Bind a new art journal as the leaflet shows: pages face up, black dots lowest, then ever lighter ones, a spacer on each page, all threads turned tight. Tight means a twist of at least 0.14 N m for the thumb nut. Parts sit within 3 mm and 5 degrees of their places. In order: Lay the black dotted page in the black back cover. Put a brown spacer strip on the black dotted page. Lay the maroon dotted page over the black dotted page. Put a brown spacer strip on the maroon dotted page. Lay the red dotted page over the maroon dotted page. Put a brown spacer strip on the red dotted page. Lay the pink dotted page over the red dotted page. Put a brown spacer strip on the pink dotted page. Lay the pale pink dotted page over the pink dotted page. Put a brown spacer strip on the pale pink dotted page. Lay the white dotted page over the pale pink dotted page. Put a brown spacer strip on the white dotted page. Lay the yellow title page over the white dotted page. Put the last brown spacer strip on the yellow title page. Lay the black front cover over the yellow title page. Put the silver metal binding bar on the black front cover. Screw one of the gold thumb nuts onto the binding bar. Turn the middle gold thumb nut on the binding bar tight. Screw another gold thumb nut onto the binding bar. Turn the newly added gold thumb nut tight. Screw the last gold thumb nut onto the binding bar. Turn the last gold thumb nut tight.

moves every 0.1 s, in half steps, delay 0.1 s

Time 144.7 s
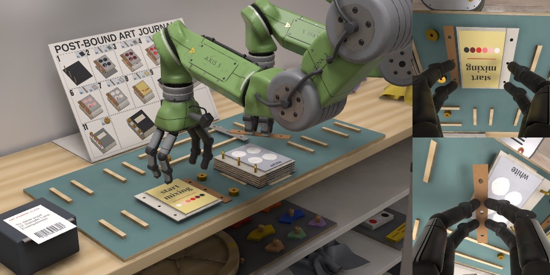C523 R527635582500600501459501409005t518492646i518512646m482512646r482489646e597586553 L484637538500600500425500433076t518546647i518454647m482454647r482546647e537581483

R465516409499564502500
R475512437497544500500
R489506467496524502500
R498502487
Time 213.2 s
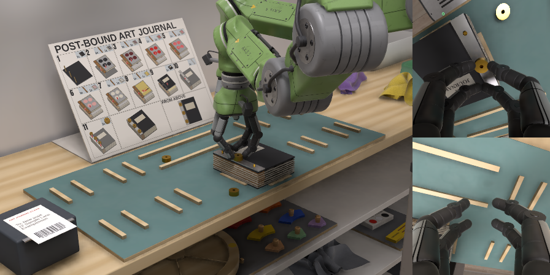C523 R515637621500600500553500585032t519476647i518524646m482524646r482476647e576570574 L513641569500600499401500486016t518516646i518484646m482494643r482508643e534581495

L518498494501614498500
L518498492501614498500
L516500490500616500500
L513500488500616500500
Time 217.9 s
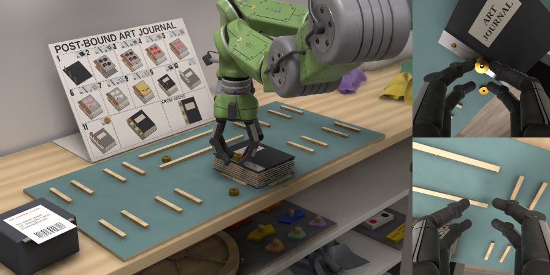C523 R515637621500600500553500585032t519476647i518524646m482524646r482476647e576570574 L513641561500600500596500472019t518518647i518483647m482484647r482517647e536570488

L485500508502614501500t500492497i500510496m500509497r500491497
L488498511502618501500t500492497i500510496m500507497r500493497
L491498513500618500500t500491497i500511496m500505498r500495498
L494498516500618500500
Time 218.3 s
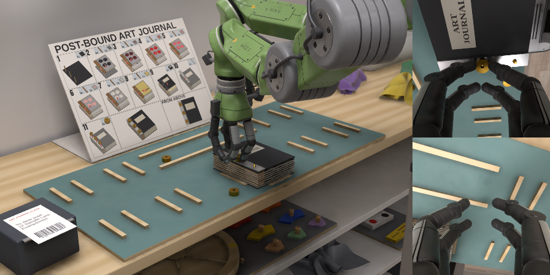C523 R515637621500600500553500585032t518476647i518524646m482524646r482476647e576569574 L510641563500600500547500412016t519517646i518485646m482493643r482508643e536572489

L498498517500618500500t500490497i500513496m500504499r500496499
L501498517502618501500
L504498517502618501500
L508500515500618500500
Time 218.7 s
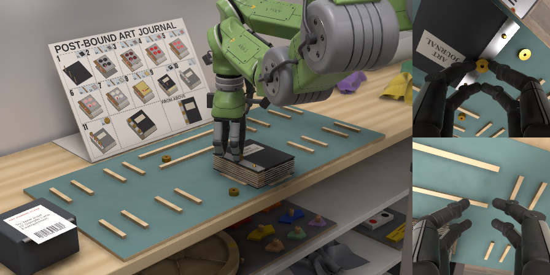C523 R515637621500600500553500585032t518476647i518524646m482524646r482476647e576569574 L510641566500600500466500406015t519517647i518485647m482494643r482507643e534575493

L512500513500618500500
L515500510500620500500
L518500507502620501500
L517500504502618501500
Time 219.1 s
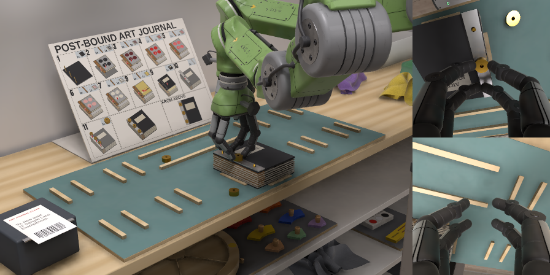C523 R515637621500600500553500585032t518476647i518524646m482524646r482476647e576569574 L512641569500600500407500464015t519516646i518485647m482494643r482507643e534578495

L518500500500618500500
L517500496500610500500t499492497i501513495m500502499r500498499
L511500496500572500500
Lt499493497i501512495m500501499r500499499
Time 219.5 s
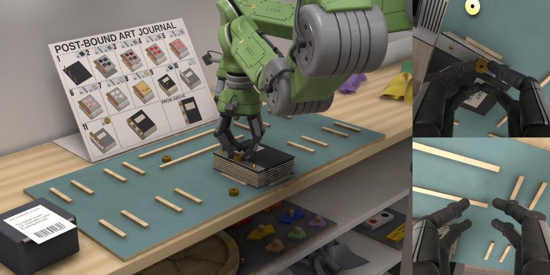C523 R515637621500600500553500585032t519476647i518524646m482524646r482476647e576569574 L516641569500600500409500541015t519516646i518484647m482494643r482507643e535580495

hold
hold
L502498501t500497499i501507498m500501500r500499500
L500496500502492501500t500500501i500501500m500500501r500500501
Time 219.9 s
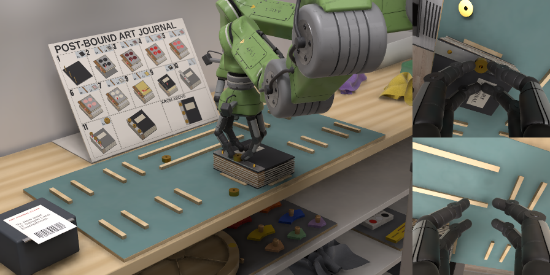C523 R515637621500600500553500585032t518476647i518524646m482524646r482476647e576569574 L516641569500600499411500546016t518515646i518484647m482493643r482507643e535581494

L495492503502454501500t500501500i500499500m500499500r500501500
L487490502501410498500t500502500i500499500m500498500r500502500
L483488501501386498500t500502500i500499500m500497500r500503500
L483492496500380500500t500503500i500498500m500497500r500503500
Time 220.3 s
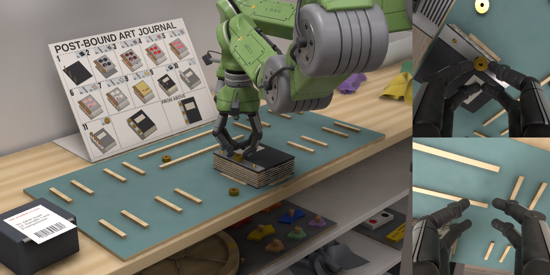C523 R515637621500600500553500585032t519476647i518524646m482524646r482476647e576569574 L514640569500600500400500506020t518517647i518482647m482492643r482508643e535579495

L485494493500382500500t500504500i500496500m500492502r500508502
L486498488500382500500m500491502r500509502
L488498487500382500500m500491503r500509503
L490500484500382500500i500500499m500494502
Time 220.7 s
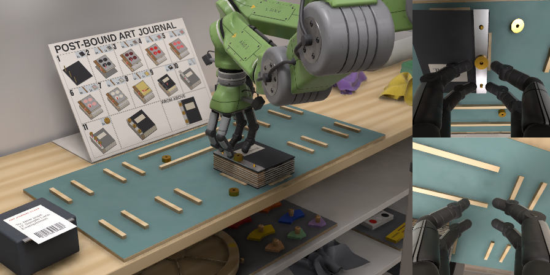C523 R515637621500600500553500585032t518476647i518524646m482524646r482476647e576569574 L511639568500600500430500429027t518521647i518478647m482484645r482516645e534576495

L494500482500382500500m500496501r500504501
L498500480500382500500
L501498480500382500500
L506498481500382500500m500499500
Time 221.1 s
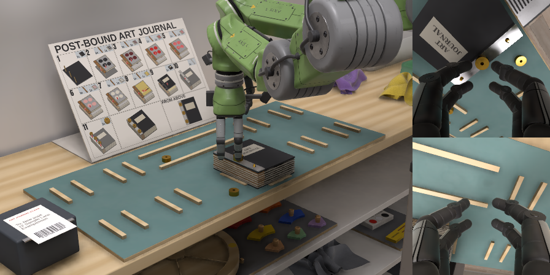C523 R515637621500600500553500585032t519476647i518524646m482524646r482476647e576569574 L509639565500600500507500400027t518522647i518479646m482479647r482521646e535572492

L510500482500382500500
L511500484500382500500
L515506486500382500500
L516508490500390500500
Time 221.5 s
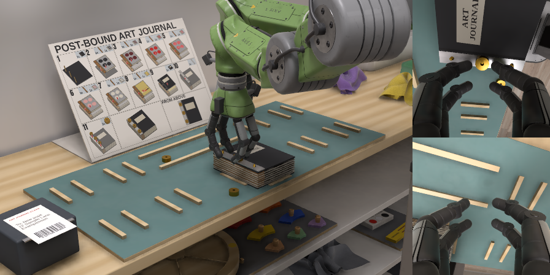C523 R515637621500600500553500585032t518476647i518524646m482524646r482476647e576569574 L511639561500600500579500439027t518522647i518479646m482479647r482521646e536569489

L512508495500428500500
hold
hold
L500498500500500500500
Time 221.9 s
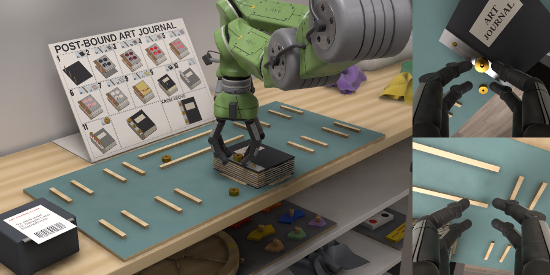C523 R515637621500600500553500585032t519476647i518524646m482524646r482476647e576569574 L513641560500600500597500477027t518522647i518479646m482479647r482521646e536567488

hold
L501498498
Lt500497500i500502500m500503500r500497500
L501500498t500495500i500504500m500505500r500495500
Lt500495500
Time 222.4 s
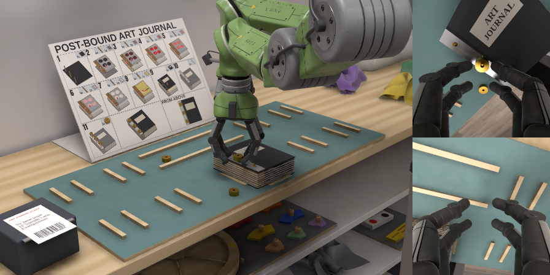C523 R515637621500600500553500585032t518476647i518524646m482524646r482476647e576569574 L513641560500600500597500477025t518520647i518479646m482480647r482520646e536567488

Re499498502 L501502498i500504500m500505500r500495500e500514500
L500502500500508500500t500500499i500504500r500496500
L493502502500546500500t500496499i500503499m500504499r500496499
L486500504500590500500t500492497i500508497m500508497r500493497
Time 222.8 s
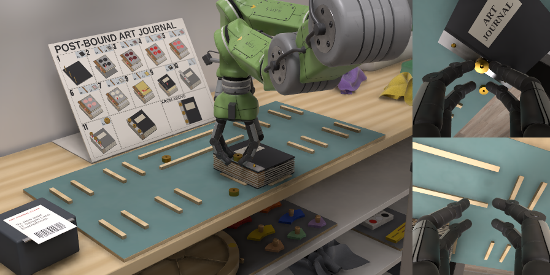C523 R515637621500600500553500585032t519476647i518524646m482524646r482476647e576569574 L513641561500600500596500472019t518519647i518483646m482485647r482515647e536569488

L486502507500614500500t500489496i500511495m500511495r500489495
L488500511502618501500r500491496
L491498513502618501500t500489496i500511496m500506497
L494498516500618500500t500490497m500504499
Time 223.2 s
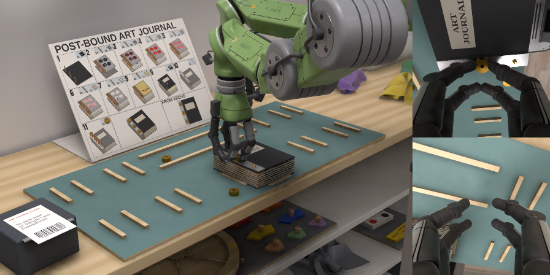C523 R515637621500600500553500585032t519476647i518524646m482524646r482476647e576569574 L510641563500600500547500412015t519516646i518485645m482493643r482507643e535571490

L498500517500618500500
L501500517500618500500
L504498517500618500500
L508498515500618500500
